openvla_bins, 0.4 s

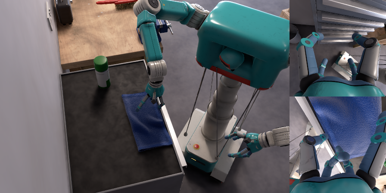R 42 25 1371, -4 65 76, -64 -60 48, 27, tips 0 -40 123, 97 0 107, 0 1 119, 18 0 80. L 384 218 1279, -73 29 62, -55 -79 -28, 91, tips 0 52 123, 52 0 123, 0 -52 123, -52 0 123. Camera 2109, 0 -62 -79

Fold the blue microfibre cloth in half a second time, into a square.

117 98 151 135 166 171 55 128 128 128 128 128 128 128 128 128 128 128 128 128 128 128 128 128 128 184 128 128 128 128 128 128 128 128 128 128 128 128
